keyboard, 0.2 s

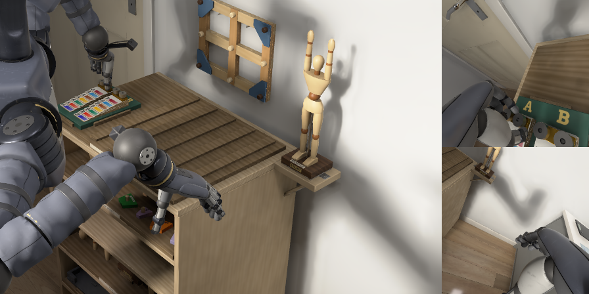R -40 852 1114, 0 100 0, 84 0 55, 96, tips 15 -12 123, 21 106 124, 4 106 125, -13 107 122, -28 104 102. L -307 1032 2018, 0 100 0, 1 0 -100, 14, tips 16 -26 124, 15 -67 126, 6 -42 71, -10 -41 63, -21 -38 57. Base. Camera 1109, 2 53 85, 100 -4 0

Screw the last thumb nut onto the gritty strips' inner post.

L> x1 thumb -1 -2 0 index -1 2 0 middle 0 0 2 ring 0 1 2 little 0 -1 2
